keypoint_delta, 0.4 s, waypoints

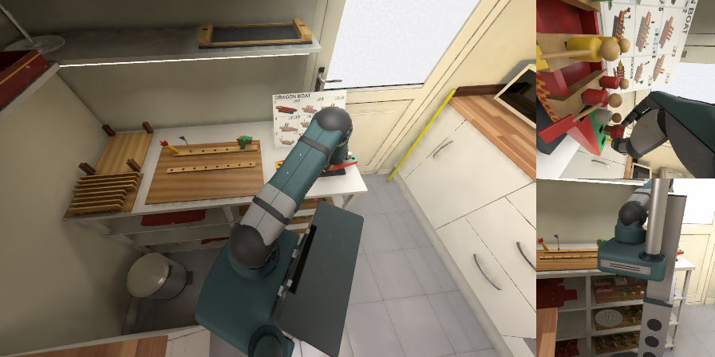R 421 742 677, 75 64 12, -8 -9 99, 12, tips 15 27 124, 15 64 125, 6 45 62. Base. Head -65 55. Camera 1671, 0 82 57, 100 0 0

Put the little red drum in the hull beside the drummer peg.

R501507502499499510501502486t500509498i501493498m500500500 B500500500
